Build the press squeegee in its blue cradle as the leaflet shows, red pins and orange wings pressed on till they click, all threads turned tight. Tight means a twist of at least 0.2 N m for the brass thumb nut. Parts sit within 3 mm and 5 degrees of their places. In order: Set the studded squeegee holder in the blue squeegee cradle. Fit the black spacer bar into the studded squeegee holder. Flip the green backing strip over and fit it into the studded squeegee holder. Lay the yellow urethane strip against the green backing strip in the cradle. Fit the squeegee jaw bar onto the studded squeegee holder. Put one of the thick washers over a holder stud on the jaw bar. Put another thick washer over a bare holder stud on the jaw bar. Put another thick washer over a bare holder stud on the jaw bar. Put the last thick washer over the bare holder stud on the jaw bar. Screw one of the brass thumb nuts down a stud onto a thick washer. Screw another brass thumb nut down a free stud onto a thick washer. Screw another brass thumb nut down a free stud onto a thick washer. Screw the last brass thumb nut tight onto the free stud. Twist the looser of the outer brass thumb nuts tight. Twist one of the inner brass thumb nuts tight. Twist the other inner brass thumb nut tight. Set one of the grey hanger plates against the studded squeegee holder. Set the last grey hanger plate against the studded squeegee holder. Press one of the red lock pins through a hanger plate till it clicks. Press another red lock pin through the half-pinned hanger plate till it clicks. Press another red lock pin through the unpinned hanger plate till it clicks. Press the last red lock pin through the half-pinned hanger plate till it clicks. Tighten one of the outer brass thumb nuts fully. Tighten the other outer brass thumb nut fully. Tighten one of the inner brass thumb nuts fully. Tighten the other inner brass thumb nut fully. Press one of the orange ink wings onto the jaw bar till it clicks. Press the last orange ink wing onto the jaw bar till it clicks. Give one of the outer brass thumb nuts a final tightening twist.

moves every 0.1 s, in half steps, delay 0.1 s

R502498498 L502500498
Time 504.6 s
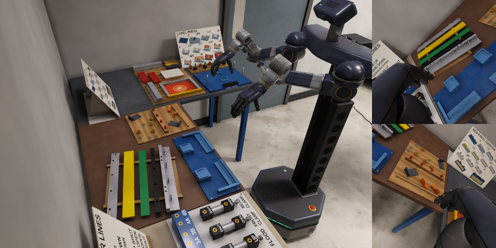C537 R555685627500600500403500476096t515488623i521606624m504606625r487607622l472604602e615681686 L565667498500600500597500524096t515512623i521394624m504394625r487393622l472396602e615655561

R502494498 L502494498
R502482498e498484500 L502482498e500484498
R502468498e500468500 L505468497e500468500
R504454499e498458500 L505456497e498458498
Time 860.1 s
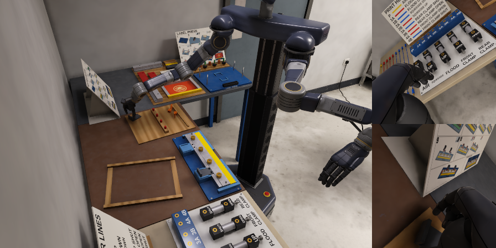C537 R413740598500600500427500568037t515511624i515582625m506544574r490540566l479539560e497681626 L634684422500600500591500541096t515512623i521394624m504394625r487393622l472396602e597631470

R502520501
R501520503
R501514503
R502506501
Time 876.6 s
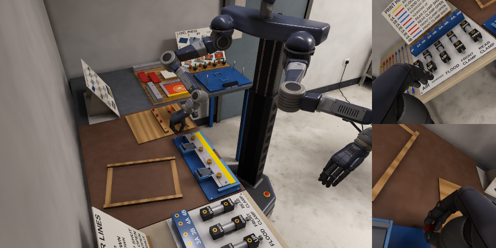C537 R490728538500600501400500494004t514537624i524556626m506555625r490543556l478542551e479657605 L634684421500600500591500541096t515512623i521394624m504394625r487393622l472396602e597631470

R569490401498456499500t503513496i498490496m500495498e518492415
R567492401498456499500t503515495i498489496e523492417
R568492399498458499500t503516494i498488495m500494497e529492419
R567494401498458499500e534490423
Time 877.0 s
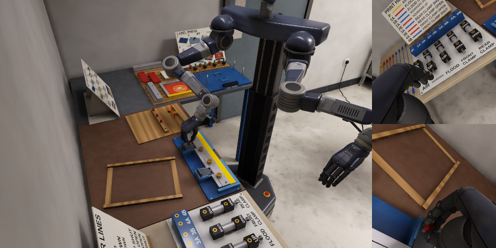C537 R506726516500600501408500461003t514537624i524556626m506555625r490543556l478542551e483655585 L634684421500600500591500541096t515512623i521394624m504394625r487393622l472396602e597631470

R567496401498456499500e536488428
R567498401498456499500e541490432
R562504410498460499500e543494439
R554510421498466499500e542498449
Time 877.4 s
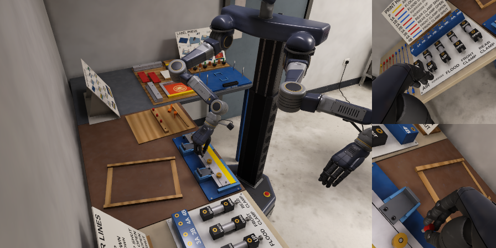C537 R521726493500600501426501433003t514537624i525555626m506555625r490543556l478542551e491653569 L634684421500600500591500542096t515512623i521394624m504394625r487393622l472396602e597631470

R537518443498476499500e536504464
R516526472496488501500e523510483
R502526494498496499500
R499514504
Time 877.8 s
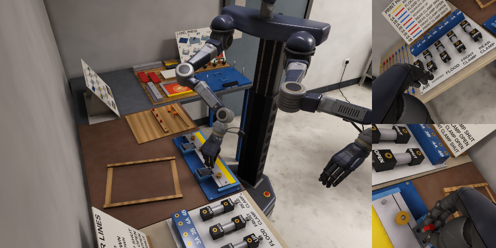C537 R530729480500600501439501421003t514537624i525555626m506555625r490543556l478542551e499653560 L634684421500600500591500541096t515512623i521394624m504394625r487393622l472396602e597631470

R499502504498500499500
hold
R499498502
hold
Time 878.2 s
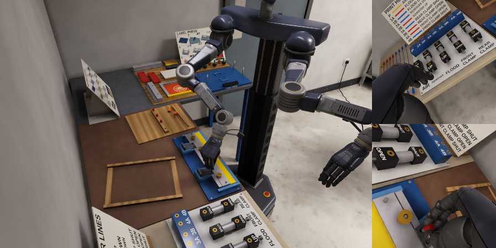C537 R530732480500600500440500420003t514537624i525555626m506555625r490543556l478542551e499654560 L634684421500600500591500541096t515512623i521394624m504394625r487393622l472396602e597631470

hold
R499498504
hold
R499498504
R499498504
Rt504516494i496488495
